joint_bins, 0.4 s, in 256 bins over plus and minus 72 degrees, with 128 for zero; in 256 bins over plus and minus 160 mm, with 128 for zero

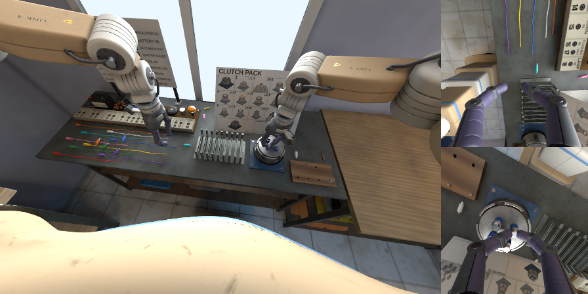R joints 94 8 -111 71 -70 10 43, 444 -141 924, 0 1 -100, -38 93 1, 5, tips 0 -11 145, 0 10 146. L joints 109 33 -115 110 -71 10 -15, 372 249 991, 0 0 -100, 100 0 0, 23, tips 0 20 146, 0 -20 147. Torso joints 571. Base. Head 8 57. Camera 87 11 1426, 53 8 -84, 14 -99 0

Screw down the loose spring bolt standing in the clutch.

130 127 126 128 128 130 213 0 128 128 128 128 128 128 130 128 129 129 127 129 128 48 128 128 128 128 128 128 123 128 128 128 128 128
